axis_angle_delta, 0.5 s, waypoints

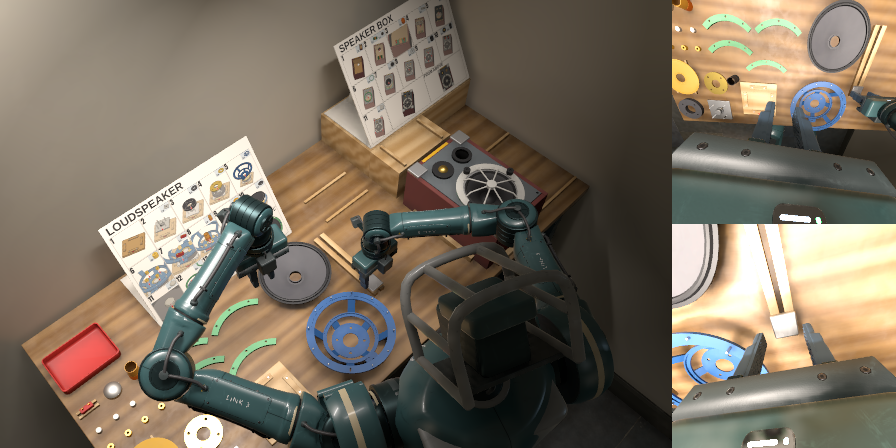R 476 -10 54, -1 0 -100, 41 -91 0, 52. L 409 271 311, 1 0 -100, 25 -97 0, 26. Base. Camera -285 357 1430, 55 -20 -81, -34 -94 0

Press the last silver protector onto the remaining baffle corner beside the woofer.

right position: 0.3 -0.2 -1.8; rotation: 0.27 -0.37 -0.89 1.0; gripper: 5.1
left position: 0.0 0.1 0.0
base: 0.0 0.0 0.0
